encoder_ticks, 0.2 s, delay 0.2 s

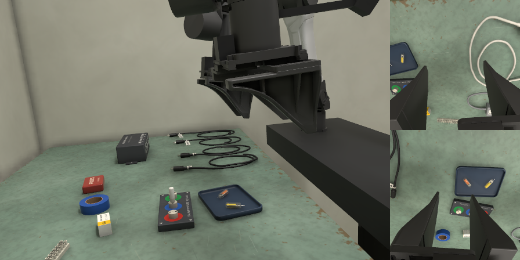R joints 38 13 91 69 92 29, 307 -90 169, 13 5 -99, -15 99 3, 42. L joints 17 8 90 85 87 18, 297 203 206, -6 -4 -100, -2 100 -4, 75. Camera 449 611 290, -5 -98 -21, -99 7 -9
2478,2193,3087,2829,3099,2377,42,2244,2137,3073,3010,3038,2255,75

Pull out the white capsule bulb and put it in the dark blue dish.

2464,2201,3169,2613,3105,2253,33,2190,2121,3091,3008,3038,2201,75
